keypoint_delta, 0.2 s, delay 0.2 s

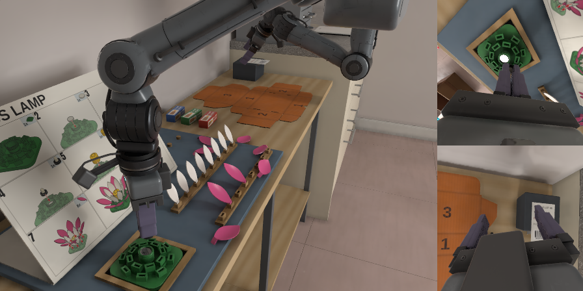R 112 379 1567, -48 79 39, 20 -33 92, 94. L -126 428 519, 0 100 0, -36 0 93, 8. Base. Camera 512, 0 46 89, 100 0 0

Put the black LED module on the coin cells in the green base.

R500500500 L497510485501501491496501505 B500500500
